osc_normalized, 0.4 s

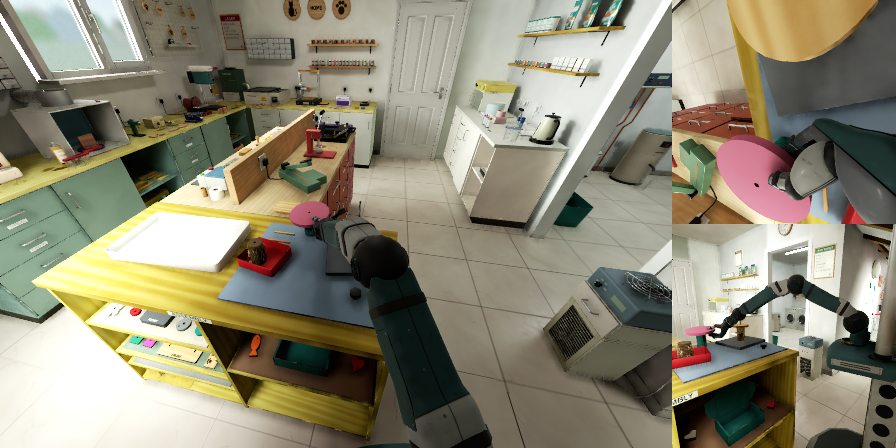R 844 256 962, 90 44 0, 8 -16 -98, 7, tips 16 36 124, 22 58 125, 8 57 125. Base. Head 0 36. Camera 28 173 1537, 81 0 -59, -1 -100 0

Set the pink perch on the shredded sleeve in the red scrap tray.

[0.000, 0.003, 0.020, 0.000, 0.000, 0.000, 1.00, 0.000, 0.000, 0.000, 0.000, 0.000, 0.000, 0.000, 0.000, 0.000, 0.000, 0.000, 0.000, 0.000, 0.000]
